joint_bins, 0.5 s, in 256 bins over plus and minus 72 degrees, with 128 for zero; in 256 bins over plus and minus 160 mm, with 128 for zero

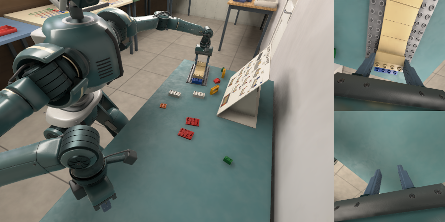R joints 118 106 -109 130 -90 101 -24, 268 -423 150, 1 0 -100, 77 -64 0, 39. L joints 82 66 -98 49 -83 76 -110, 462 616 44, 0 2 -100, -100 5 0, 63. Torso joints 323. Base. Camera 445 -595 632, -12 74 -66, 98 21 5

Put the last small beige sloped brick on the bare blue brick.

128 129 128 128 128 128 127 90 131 130 129 131 127 131 129 127 128 128 128 128
